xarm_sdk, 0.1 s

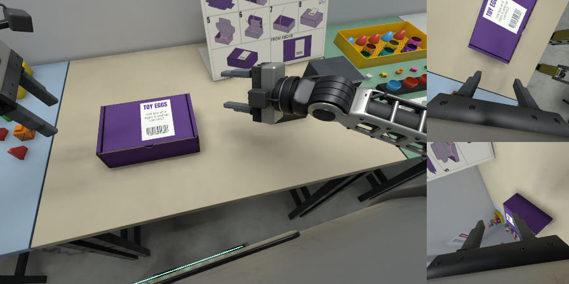R 438 -159 140, 72 58 -38, -50 4 -87, 60. L 436 194 181, -1 -21 -98, -100 -9 3, 70. Base. Head -17 57. Camera 107 -21 477, 52 -16 -84, -30 -96 0
right.set_servo_cartesian([437.8, -159.4, 139.8, -113.9, 18.5, -58.9])
right.set_gripper_position(465)
left.set_servo_cartesian([436.0, 194.3, 181.5, 178.2, -12.0, -84.6])
left.set_gripper_position(542)
base.move(0.0, 0.0, 0.0)
head.move(-17.2, 57.3)

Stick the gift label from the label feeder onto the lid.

finish()
